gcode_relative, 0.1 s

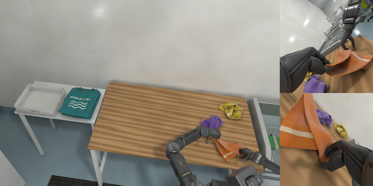R 568 -202 26, 10 3 -99, 96 25 11, 27, tips 13 23 105, 17 66 105, 3 60 107, -11 66 103, -25 65 93. L 615 10 133, 17 -39 -91, -37 83 -42, 0, tips 13 -33 105, 19 -43 106, 4 -43 106, -11 -38 102, -24 -40 92. Base. Camera -491 456 1651, 69 11 -72, 20 -98 3

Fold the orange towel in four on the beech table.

T1 G91 G1 X-1.7 Y-0.4 Z3.0 A0.3 B-1.3 C0.2 S51.3
T1 M100 (index) 0.0 1.7 0.1
T1 M100 (middle) -0.2 1.4 -0.9
T1 M100 (little) 0.3 2.3 -0.3
T2 G91 G1 X-0.5 Y-1.5 Z3.3 A0.2 B0.2 C0.2 S0.0
